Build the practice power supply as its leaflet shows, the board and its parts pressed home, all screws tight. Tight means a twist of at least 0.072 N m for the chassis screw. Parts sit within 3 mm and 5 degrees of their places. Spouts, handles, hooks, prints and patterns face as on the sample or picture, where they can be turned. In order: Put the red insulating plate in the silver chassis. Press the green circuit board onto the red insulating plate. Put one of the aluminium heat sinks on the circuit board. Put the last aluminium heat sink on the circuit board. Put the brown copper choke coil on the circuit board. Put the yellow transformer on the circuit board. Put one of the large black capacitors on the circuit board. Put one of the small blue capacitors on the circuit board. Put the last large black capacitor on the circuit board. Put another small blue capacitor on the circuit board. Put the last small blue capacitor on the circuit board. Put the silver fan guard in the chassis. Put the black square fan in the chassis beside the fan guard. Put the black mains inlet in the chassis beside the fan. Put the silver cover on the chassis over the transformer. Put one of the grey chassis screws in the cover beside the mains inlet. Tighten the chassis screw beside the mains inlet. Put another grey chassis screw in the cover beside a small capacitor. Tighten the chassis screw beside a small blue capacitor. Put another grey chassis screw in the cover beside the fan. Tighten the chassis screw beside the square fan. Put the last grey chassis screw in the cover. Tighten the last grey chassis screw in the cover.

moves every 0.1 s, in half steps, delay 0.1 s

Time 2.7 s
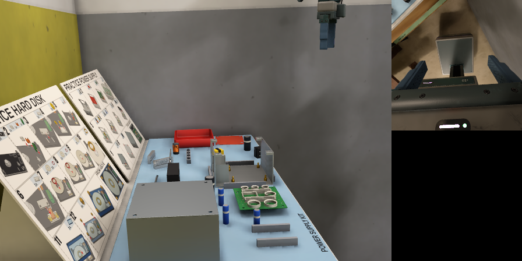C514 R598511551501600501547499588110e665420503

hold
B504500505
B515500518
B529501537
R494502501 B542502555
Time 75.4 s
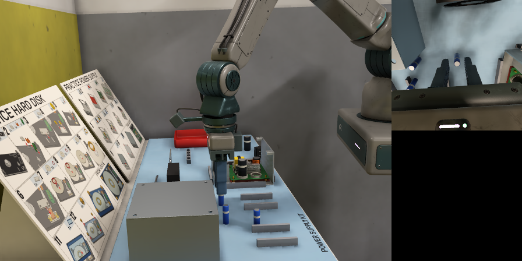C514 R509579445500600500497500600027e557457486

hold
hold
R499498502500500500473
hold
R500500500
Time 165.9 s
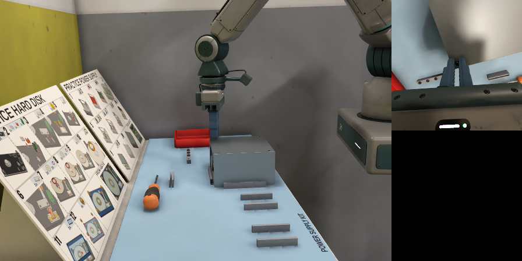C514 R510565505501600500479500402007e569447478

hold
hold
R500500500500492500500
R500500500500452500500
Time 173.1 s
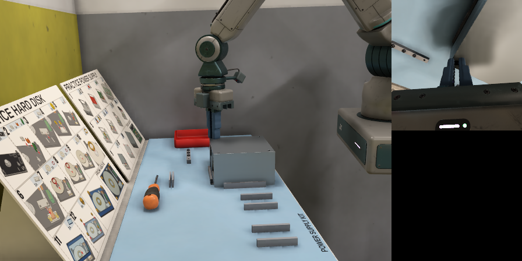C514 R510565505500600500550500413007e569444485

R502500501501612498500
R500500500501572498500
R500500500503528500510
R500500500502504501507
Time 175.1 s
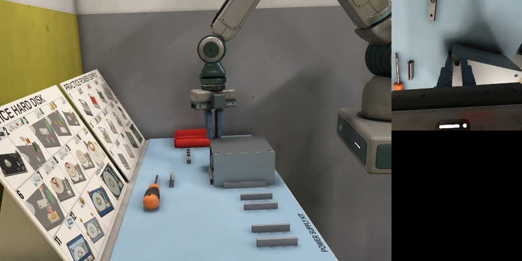C514 R509566505500600501590500544014e569441500

R500500500500380500500
R500500500501382498500
R500500500501382498500
R500500500500380500500
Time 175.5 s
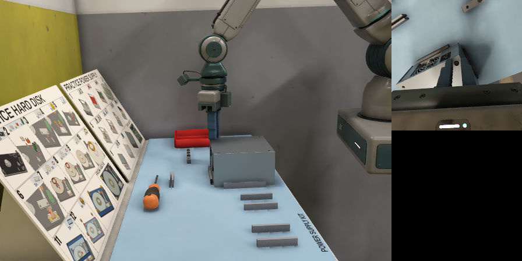C514 R509565505500600501525499597014e568441508

R502500501498380499500
R502500501500382500500
R500500500500382500500
R500500500500380500500
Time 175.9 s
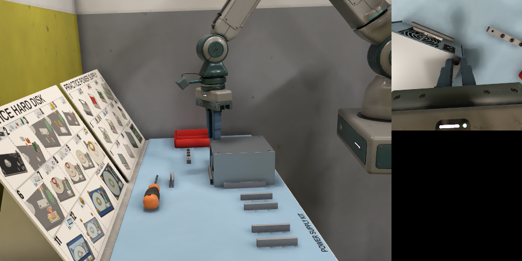C514 R509566505500600500443500582014e568442516

R500500500500380500500
R500500500500382500500
R500500500500382500500
R500500500500382500500
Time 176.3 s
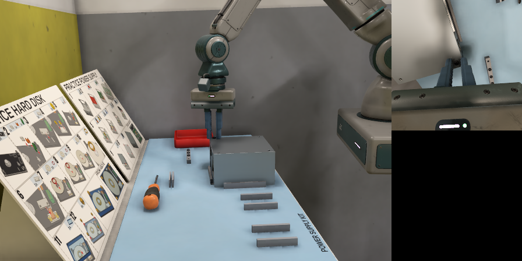C514 R509565505500600500401500510014e568444525

R500500500500380500500
R500500500500380500500
R502500501500380500500
R500500500500382500500
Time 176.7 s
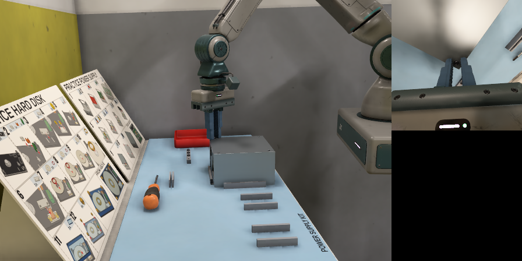C514 R509565505500600500427500431014e567447534

R501500498500390500500
R501500498500428500500
R500500500
hold
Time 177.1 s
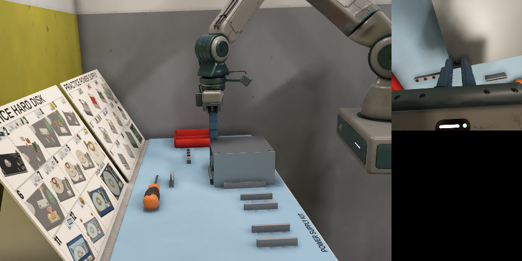C514 R509565505499600500491500400014e566451542

hold
R500500500500500500500
R500500500500500500486
hold
R502500501498508499500
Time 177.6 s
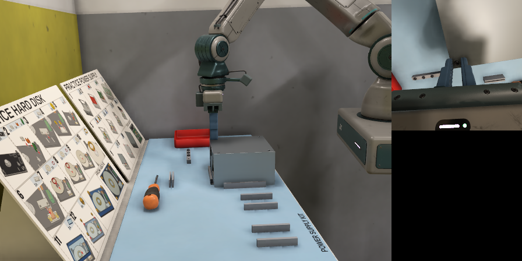C514 R509565505499600500493500400014e566451542

R502500501498546499500
R502502501500588500500
R502502501502612501500
R502502501500616500500
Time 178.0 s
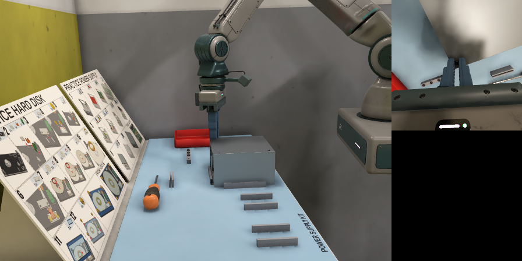C514 R509565505499600500463499407007e567449539

R502502501501616498500
R500502500501616498500
R500502500501616498500
R500502500500616500500
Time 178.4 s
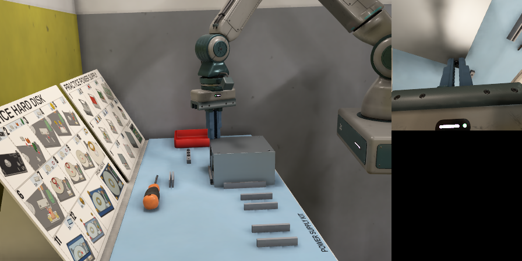C514 R509565505499600500406500465007e567445530

R500502500500616500500
R500502500500614500500
R500502500500614500500
R500500500500616500500
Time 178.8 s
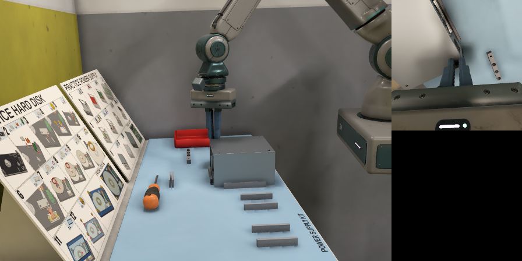C514 R509565505500600500411500545007e568443521

R499500502500616500500
R499500502500614500500
R499500502500614500500
R499500502500616500500
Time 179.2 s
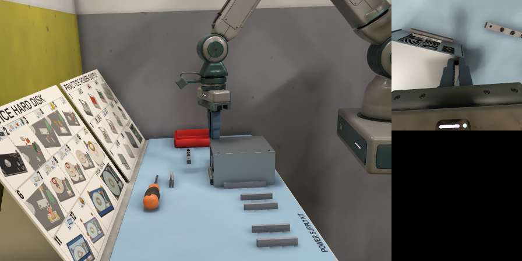C514 R509565505500600500473500596007e568441512

R499500502500616500500
R499500502500614500500
R499500502500614500500
R499500502500616500500
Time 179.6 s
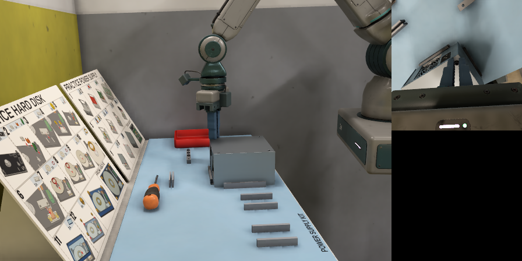C514 R509565505500600500553500585007e569441504

R500500503500616500500
R500500503502614501500
R500500503503614500500
R500500503501616498500
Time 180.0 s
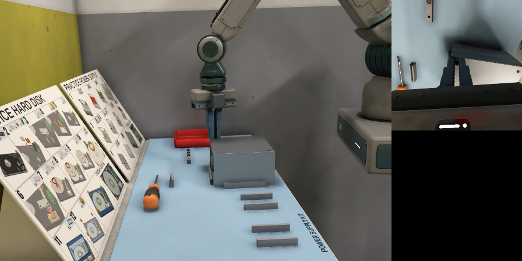C514 R509566505500600500598500518007e569442496

R500500503500616500500
R500500503500614500500
R500500503502614501500
R500500503503614500500
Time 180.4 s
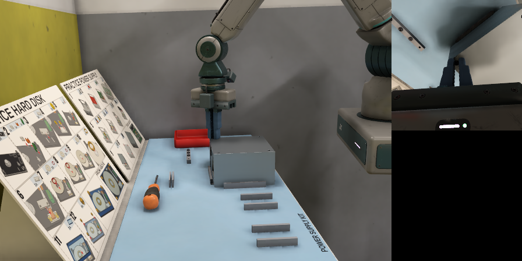C514 R509566505500600500580500440007e569444488

R502500501501612498500
R500500500500604500500
R499500502500586500500
R499500502502566501500
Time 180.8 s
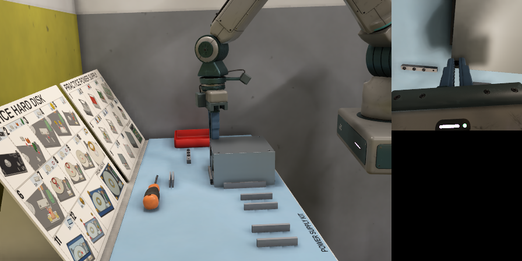C514 R510566505501600500513500401008e569447479

R500500503502538501500
hold
hold
R502500501500500500510
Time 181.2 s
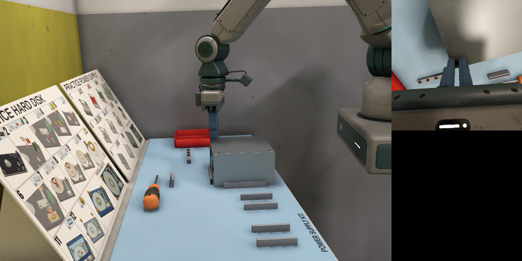C514 R509566505500600501482501402007e569448475

R502500501500500500508
hold
hold
R500498500501496498500
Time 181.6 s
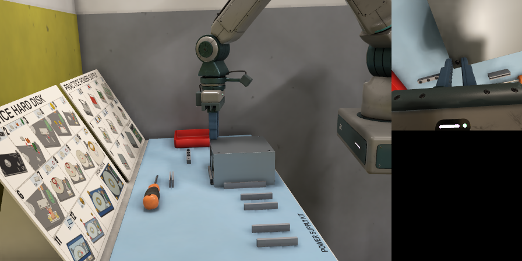C514 R510565505500600501482501402015e569448475

R500486500501490498500
R499474502500478500500
R496474505499450502500
R492482511500422500500
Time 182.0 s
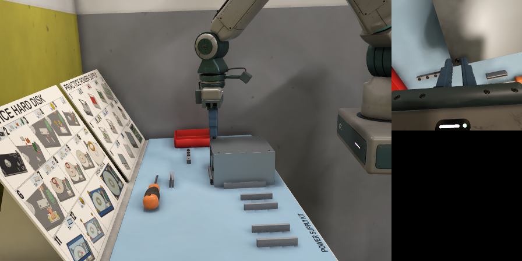C514 R509563505500600501490501401015e571447476

R485492516500402500500
R485498516500394500500
R487504518500390500500
R484508518500390500500
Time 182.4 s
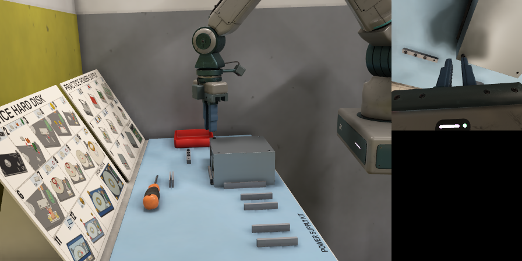C514 R507561508500600501552501414015e570444485

R482510521500390500500
R480512523500390500500
R480514523500388500500
R480516523500388500500
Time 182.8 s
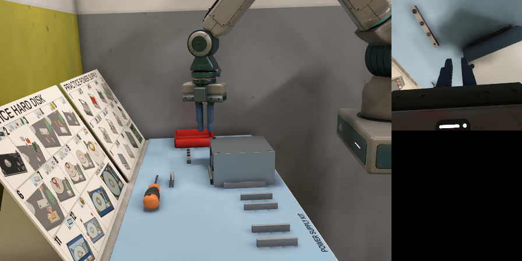C514 R503563512500600501597500477015e567444495

R479516524500390500500
R479516524500390500500
R480516523500390500500
R483516522500388500500
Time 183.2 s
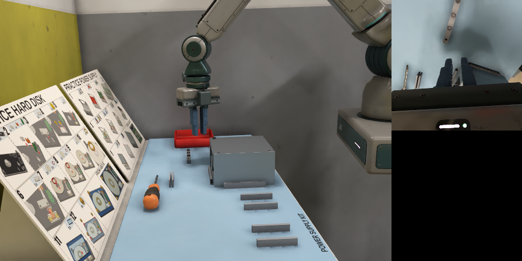C514 R499566517500600500584500554015e562446505

R486516519500388500500
R484516518500390500500
R485516516500390500500
R486518515500390500500
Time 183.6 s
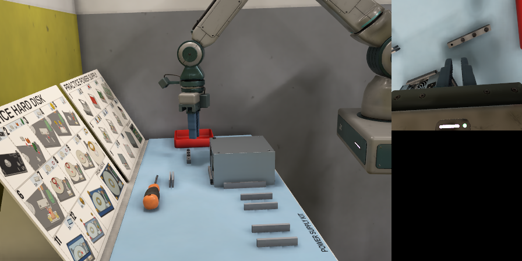C514 R496569521500600500520500598015e559450515

R486524519500390500500
R486530519500390500500
R485532516499400502500e487532553
R490530510499414502500e489528544
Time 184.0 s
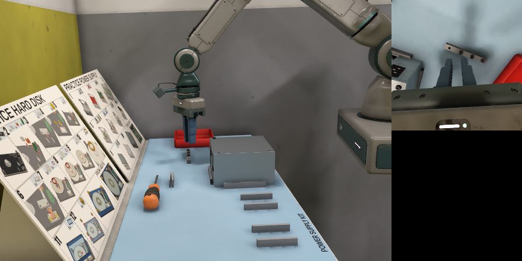C514 R493574525500600500444500583015e557455526

R495526506502440501500e491522528
R499522502502464501500e493514512
hold
R500504500500496500500
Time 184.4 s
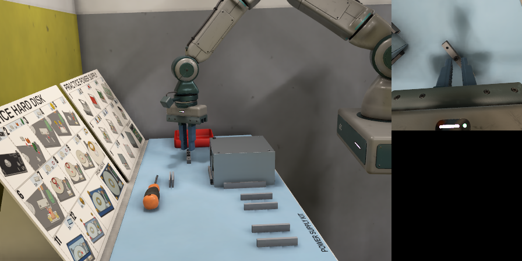C514 R491580527500600501413499549015e555460532

R500500500
hold
hold
R500508500
R500516500
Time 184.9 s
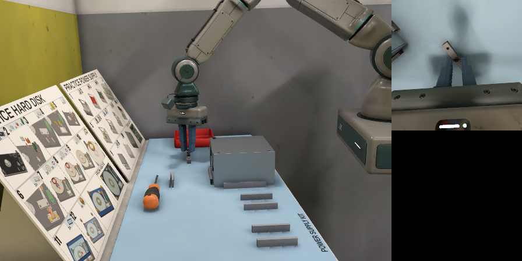C514 R491580527500600501412499547015e554460532

R500518500
R500514500
R501508498
hold
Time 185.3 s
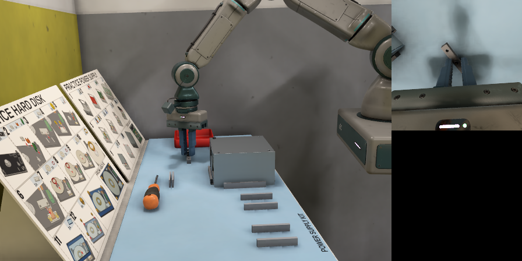C514 R491583527500600501412499547015e553462532

hold
R500500500500500500485
hold
hold
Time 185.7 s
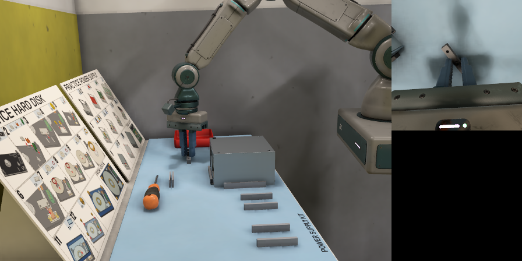C514 R491584526500600501412499547013e553462532

hold
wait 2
R502490501
R502478501500498500500
R506464499500486500500
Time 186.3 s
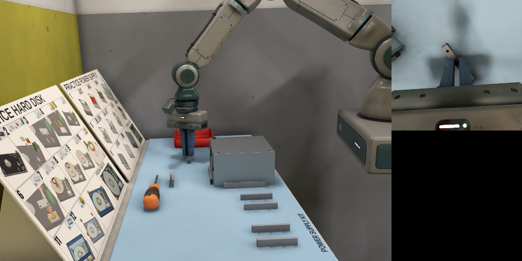C514 R491583526500600501412499547008e553462532

R512458494500468500500
R530456487500444500500
R547456481500424500500
R565458474500408500500
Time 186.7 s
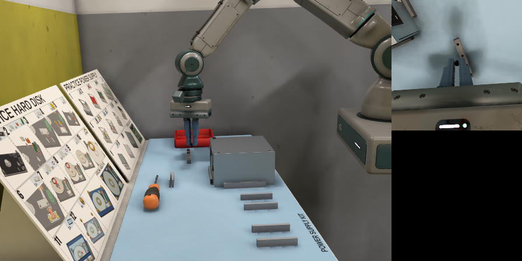C514 R495574525499600501402499520008e558456534

R577462468498398499500
R587464465498394499500
R591464463500392500500
R595462461500392500500
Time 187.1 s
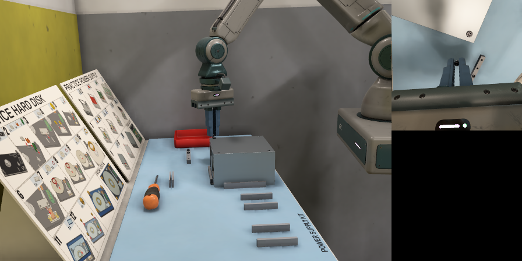C514 R511566518499600500414499449008e569446538

R593464460501394498500
R587470465501394498500
R577478468500396497500
R565492474498404499500
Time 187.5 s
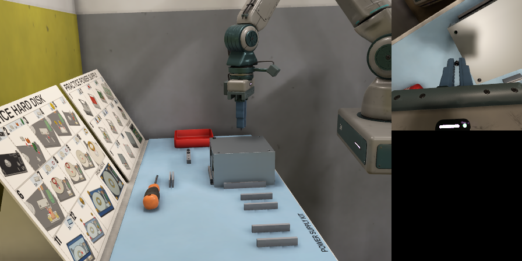C514 R530559510499600501474501403008e582438539

R550508480498418499500
R530520487498444499500
R512526494500468500500
R502518497
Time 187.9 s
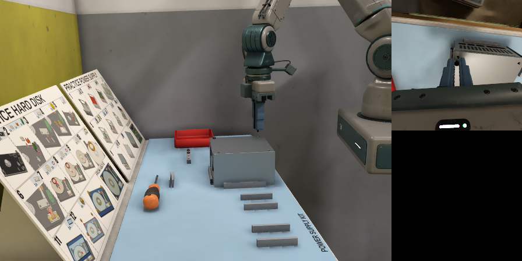C514 R539561506499600500525500403008e586437542

R501508498500496500500
hold
hold
hold
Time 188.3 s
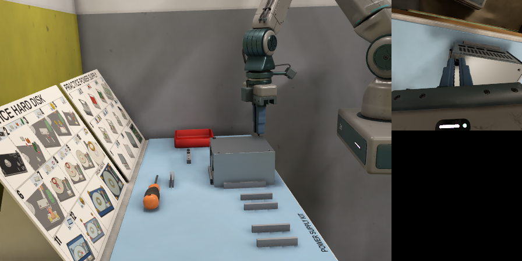C514 R539563506499600500528500404008e584438543

hold
R500502500
R500506500
R500508500
R500510500
R502508501
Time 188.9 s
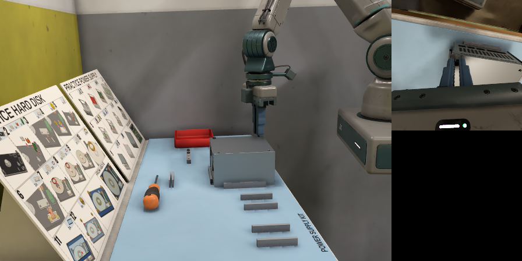C514 R539564506499600500528500404008e583439543

hold
R500500500
hold
hold
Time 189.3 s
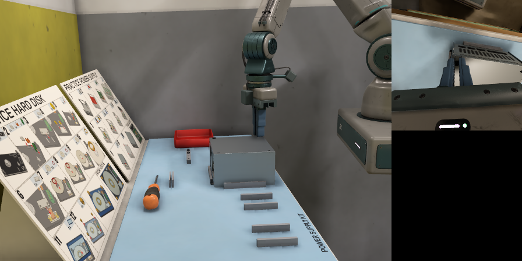C514 R539565506499600500528500404008e583439543

hold
hold
R499502502
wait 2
R498502499500548500500
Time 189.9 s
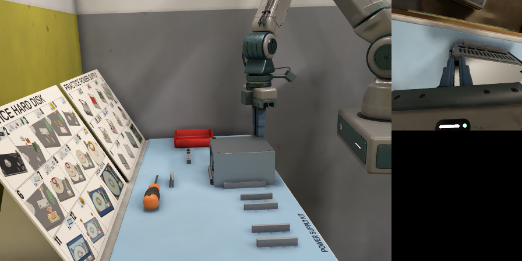C514 R539565506499600500528500404008e583439543

R498500499500596500500
R498500499500618500500
R497500500500618500500
R499500502500618500500
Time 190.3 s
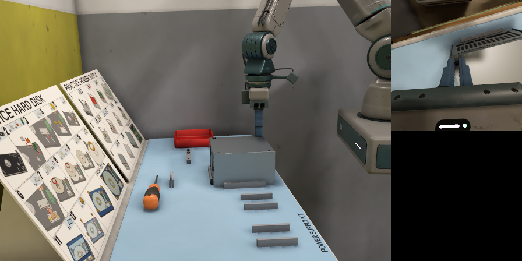C514 R539565505499600500475500403008e583436536

R499500502500618500500
R499500502500618500500
R499500502500618500500
R499500502502618501500
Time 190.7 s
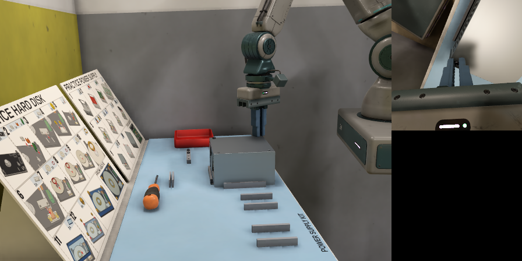C514 R539565505500600500416500445008e584433528

R499500502502618501500
R499500502500618500500
R499500502500618500500
R499500502501618498500
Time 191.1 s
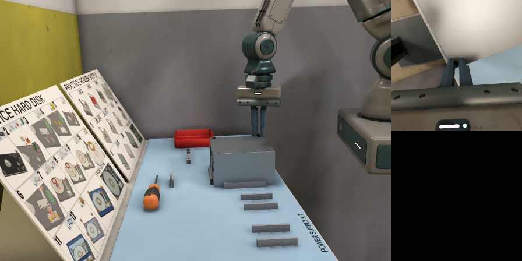C514 R539565505500600500407500537008e584431519

R499500502501618498500
R500500500500618500500
R500500500500618500500
R500500500500618500500
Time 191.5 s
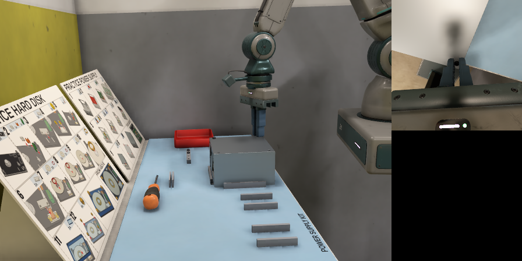C514 R539565506500600500467500594008e584431512

R500500500500618500500
R500500500500616500500
R500500500500616500500
R500500500500618500500
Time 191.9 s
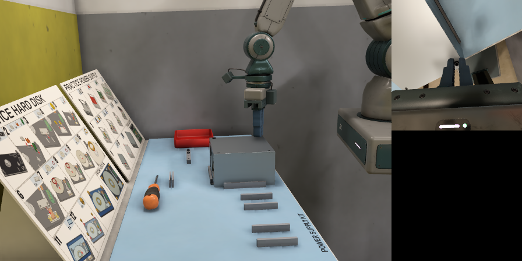C514 R539565506500600500549500587008e584431506

R500500500500618500500
R500500500500618500500
R500500500500618500500
R500500500500618500500
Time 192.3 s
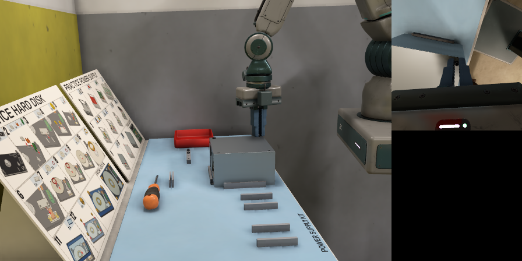C514 R539565506500600500598500521008e585431499

R500500500500616500500
R500500500500616500500
R500500500500618500500
R499500502500618500500
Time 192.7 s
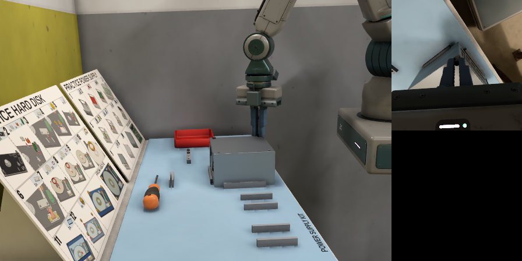C514 R539565506500600500581500441008e585432492

R499500502500618500500
R499500502500618500500e501510463
R499500502500610500500
R499500502500570500500
